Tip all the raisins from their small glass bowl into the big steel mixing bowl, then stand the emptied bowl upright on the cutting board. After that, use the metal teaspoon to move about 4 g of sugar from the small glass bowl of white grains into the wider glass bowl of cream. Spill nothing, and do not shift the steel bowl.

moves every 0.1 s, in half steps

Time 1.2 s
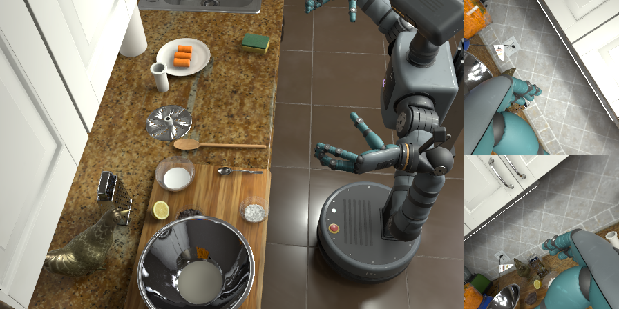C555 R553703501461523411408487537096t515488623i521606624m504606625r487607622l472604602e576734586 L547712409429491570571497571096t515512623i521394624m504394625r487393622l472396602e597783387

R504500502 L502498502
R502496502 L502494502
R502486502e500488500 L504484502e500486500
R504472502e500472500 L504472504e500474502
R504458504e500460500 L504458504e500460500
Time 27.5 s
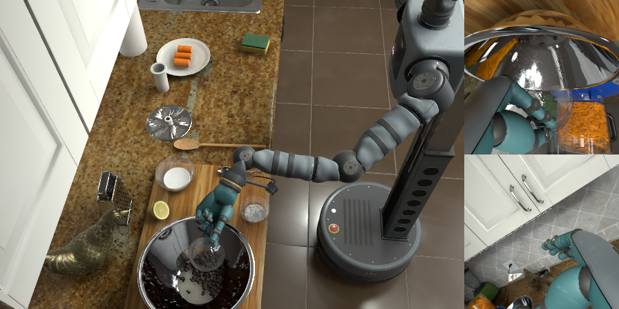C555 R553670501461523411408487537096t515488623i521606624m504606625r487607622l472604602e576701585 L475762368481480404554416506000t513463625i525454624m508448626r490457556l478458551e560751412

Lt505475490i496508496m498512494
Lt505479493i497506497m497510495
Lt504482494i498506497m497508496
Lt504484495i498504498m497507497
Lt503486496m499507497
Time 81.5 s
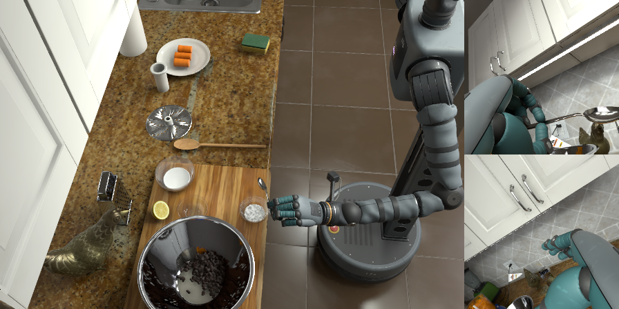C555 R553670501461523411408487537096t515488623i521606624m504606625r487607622l472604602e576701585 L508767392403525501524594525000t517463605i519447608m507457567r488455587l479459554e625774405

Lr500502500
Lr500502500
hold
hold
hold
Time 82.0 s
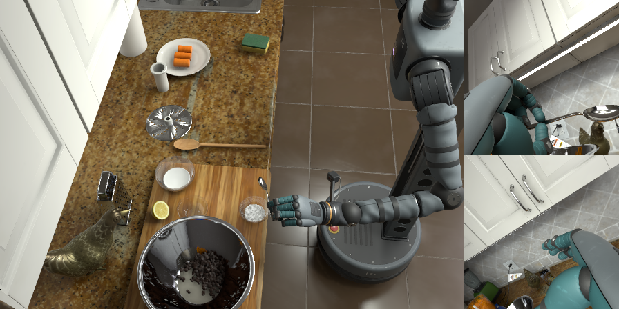C555 R553670501461523411408487537096t515488623i521606624m504606625r487607622l472604602e576701585 L508767392403525501524594525000t517463605i519447608m507457567r488457588l479459554e625774405

L504498504499492488500
L504498506498486476500
L505496508498484470500
L505498510498482470500
L507500510498482468500
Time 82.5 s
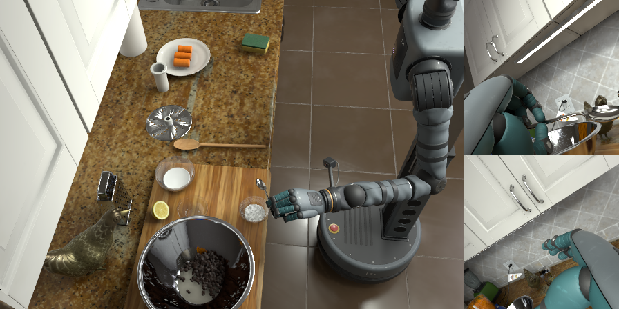C555 R553670501461523411408487537096t515488623i521606624m504606625r487607622l472604602e576702586 L509768393412546488542586528000t517463605i519447608m507457567r488457587l479459554e622786423

L505502508498482466500
L504504506498480466500
L504502506498480468500e447508542
L504502506500482468500e460500509
L504502504500480468500e463496490
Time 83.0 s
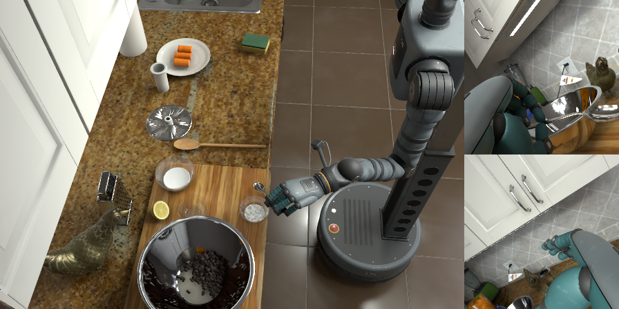C555 R553670501461523411408487537096t515488623i521606624m504606625r487607622l472604602e576701585 L510769394434571473561570537000t517463605i519447608m507457567r488457587l479459554e607791439

L502502504498480468500e463494480
L502500506498482468500e460490469
L502500506498482468500e456486469
L502502504498480468500
L502504504498480468500
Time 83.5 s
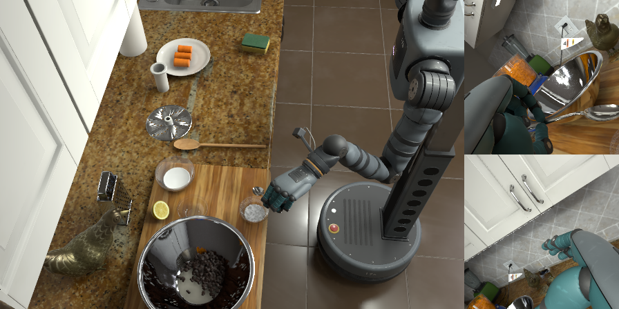C555 R553670501461523411408487537096t515488623i521606624m504606625r487607622l472604602e576701585 L512771395464585462571551548000t517463605i519447608m507457567r488457587l479459554e596788433

L502504506498482468500
L502502506498482468500
L502502504500480466500
L500504504500482466500
L500504504498482468500
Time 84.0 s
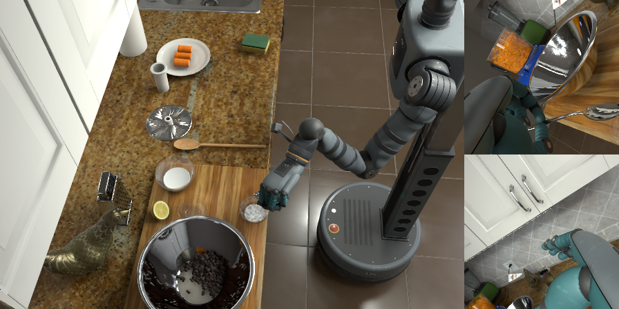C555 R553670501461523411408487537096t515488623i521606624m504606625r487607622l472604602e576701585 L513772395499591458574529561000t517463605i519447608m507457567r488457587l479459554e580782434

L502504504498482468500
L502506504498482468500
L500508504498482470500e455472521
L500510504498482472500e461476523
L502522504499488480500
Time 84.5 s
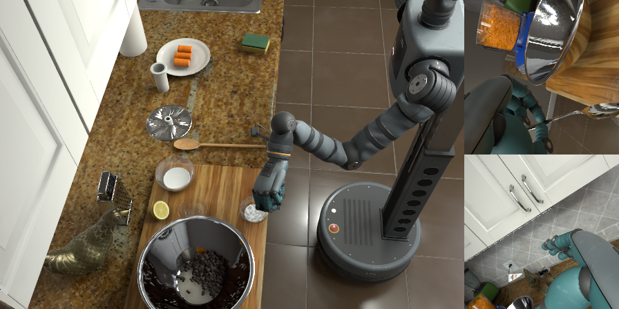C555 R553670501461523411408487537096t515488623i521606624m504606625r487607622l472604602e576701585 L514775396532585459568510573000t517463605i519447608m507457567r488457587l479459554e568775437

L502532502499494490500
L504524500
hold
hold
hold
